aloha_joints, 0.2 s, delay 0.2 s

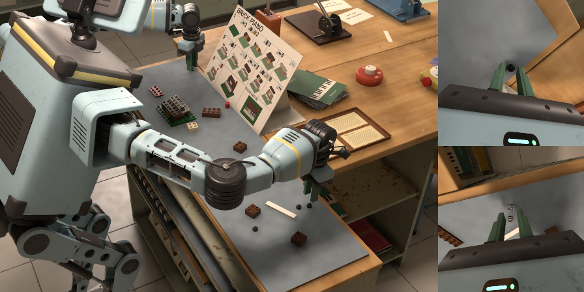R joints 106 74 -77 81 86 -90 15, 498 -559 859, -1 0 -100, -15 -99 0, 24. L joints 116 29 -93 61 90 -84 -37, 649 251 829, -1 0 -100, 93 36 -1, 24. Torso joints 362. Base. Camera -414 -1357 1993, 46 62 -63, 80 -60 0
[2.027, 0.513, -1.622, 1.072, 1.564, -1.470, -0.646, 0.21, 1.858, 1.291, -1.336, 1.412, 1.505, -1.568, 0.267, 0.22, 0.362, 0.000, 0.000, 0.000]

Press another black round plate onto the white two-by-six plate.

[2.027, 0.513, -1.622, 1.071, 1.564, -1.470, -0.646, 0.21, 1.845, 1.290, -1.339, 1.411, 1.500, -1.551, 0.267, 0.22, 0.362, 0.000, 0.000, 0.000]
